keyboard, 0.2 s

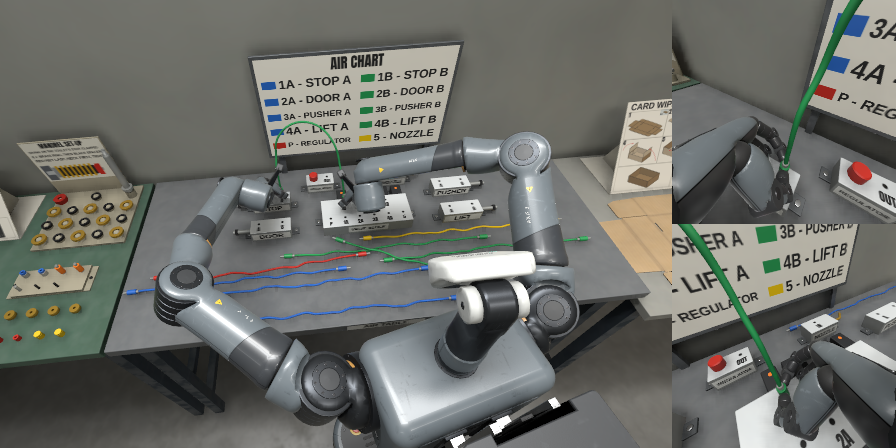R 4 796 753, -59 76 27, 60 19 77, 1, tips 17 34 108, 25 57 110, 6 45 63, -14 43 56. L -195 796 794, 50 74 44, 76 -13 -64, 1, tips 15 -34 108, 25 -56 110, 6 -45 63, -14 -43 56. Base. Camera 854, -2 77 64, 100 3 0

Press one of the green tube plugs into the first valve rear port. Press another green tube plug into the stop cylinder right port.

R> a1 s1 x1 L> a1 f1 x1
